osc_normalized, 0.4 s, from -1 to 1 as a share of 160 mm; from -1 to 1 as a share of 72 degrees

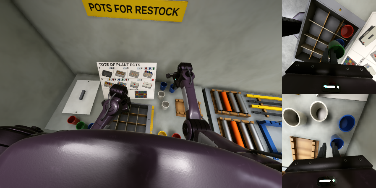R 593 -196 99, 0 0 -100, 96 27 0, 18. L 346 144 149, -1 1 -100, 93 38 0, 6. Base. Camera 122 9 753, 50 7 -86, 13 -99 0

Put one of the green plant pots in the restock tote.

[0.056, -0.074, -0.005, 0.000, 0.001, -0.004, 0.68, 0.101, -0.312, 0.003, -0.005, 0.000, -0.085, 1.00, 0.000, 0.000, 0.000]
